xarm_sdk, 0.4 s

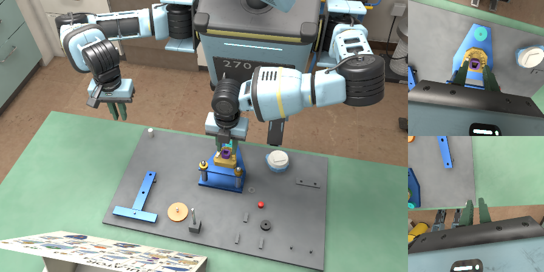R 411 -342 1085, 1 0 -100, 16 -99 0, 14. L 404 -29 999, 0 0 -100, 2 100 0, 33. Base. Camera 1042 96 1843, -61 -18 -77, -23 97 -5
right.set_servo_cartesian([411.4, -342.1, 1084.5, 180.0, -0.4, 9.3])
right.set_gripper_position(105)
left.set_servo_cartesian([403.6, -29.1, 998.6, -179.9, -0.3, 178.8])
left.set_gripper_position(257)
base.move(0.0, 0.0, 0.0)

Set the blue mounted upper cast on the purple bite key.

right.set_servo_cartesian([411.4, -341.9, 1084.5, 180.0, -0.4, 9.3])
left.set_servo_cartesian([382.5, 36.1, 1004.7, -179.9, -0.2, 190.0])
left.set_gripper_position(607)
base.move(0.1, 0.0, 0.0)
